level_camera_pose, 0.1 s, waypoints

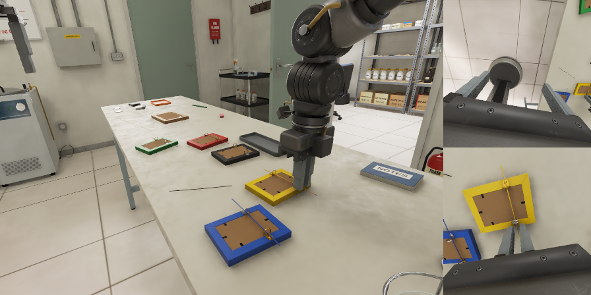R 156 263 439, -3 100 4, 82 0 57, 13. L -377 -2 390, 0 100 0, 93 0 36, 110. Camera 293, -2 37 93, 100 6 0
R539566360497600504582500557013 L406500347500600500593500536110

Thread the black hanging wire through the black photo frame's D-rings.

R538560359498600504582500557016 L406500348
